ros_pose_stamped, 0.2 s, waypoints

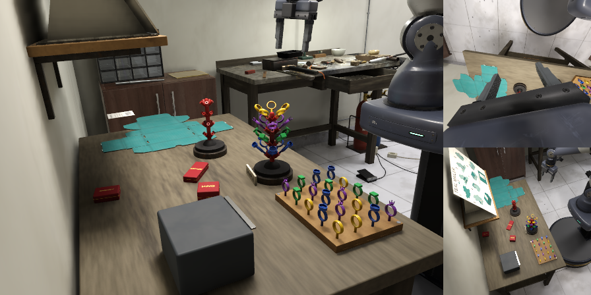R 279 -255 1060, 7 -6 -100, -33 94 -8, 78. Base. Camera 918 552 1151, -41 -84 -36, -89 46 -6
pose: {position: {x: 0.2788, y: -0.2555, z: 1.0602}, orientation: {x: -0.166, y: 0.985, z: -0.036, w: 0.029}}
gripper: {position: 0.0781}
base: {forward: 0.0000, left: 0.0000, turn_left: 0.000}

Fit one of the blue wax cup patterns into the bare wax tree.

pose: {position: {x: 0.3029, y: -0.1990, z: 1.0409}, orientation: {x: -0.363, y: 0.926, z: -0.088, w: 0.057}}
gripper: {position: 0.0381}
